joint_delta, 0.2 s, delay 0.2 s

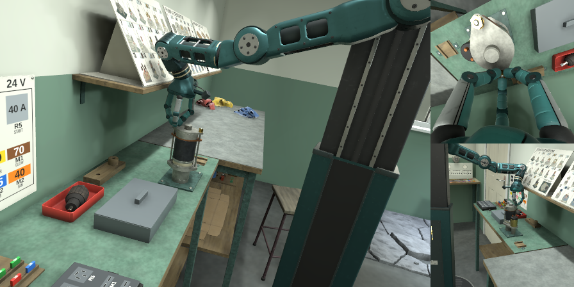R joints 88 60 28 -33 -107 -60, 46 -551 212, 2 -6 -100, 85 -53 5, 7, tips 0 -11 151, 10 6 151, -11 6 152. Torso joints 812. Base. Camera 821 -28 462, -86 -41 -31, -47 86 18

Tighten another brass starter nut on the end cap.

R501498508503494499506t500520488i475487482m526486481 B500500500
